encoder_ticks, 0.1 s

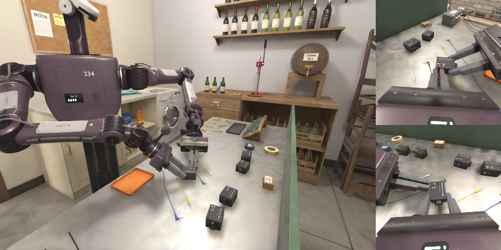R joints 62 -7 -85 77 -34 -29 -105, 438 329 34, 28 71 -64, 93 -37 0, 39. L joints 89 117 -125 125 -5 6 -117, 420 380 38, 79 -32 -52, -37 -93 0, 4. Torso joints 692. Camera 967 155 400, -89 32 -32, 34 94 1
2754,1966,1086,2921,1660,1718,853,39,3064,3378,626,3467,1992,2115,722,4,692

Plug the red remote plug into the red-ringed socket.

2747,1966,1072,2913,1680,1720,844,0,3062,3362,602,3454,2018,2113,716,0,692
